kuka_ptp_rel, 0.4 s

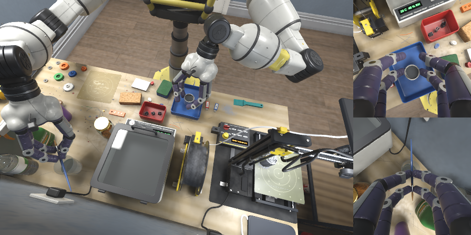R joints 76 27 -51 73 -124 86 -103, 1016 -287 112, 48 14 -86, 67 -70 26, 0, tips 29 -11 234, 29 12 234, -29 14 235, -29 -13 235. L joints 71 39 -62 127 -114 97 -37, 636 158 59, 38 -18 -91, -43 -90 0, 39, tips 29 33 234, 29 -32 234, -29 -35 235, -29 35 235. Torso joints 426. Camera 1084 181 749, -44 -7 -90, -21 98 3

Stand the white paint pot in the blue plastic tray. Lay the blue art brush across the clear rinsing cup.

R: PTP_REL {A1 -0.28, A2 -0.01, A3 -0.16, A4 -0.26, A5 -0.10, A6 -0.49, A7 -0.12}
L: PTP_REL {A1 -0.41, A2 0.01, A3 -0.35, A4 -0.04, A5 -0.57, A6 -0.38, A7 -0.06}
L: GRIP(38.7)
L: SET_middle({middle_x 0.0, middle_y 2.0, middle_z -1.1})
L: SET_ring({ring_x 0.0, ring_y -2.2, ring_z -1.1})
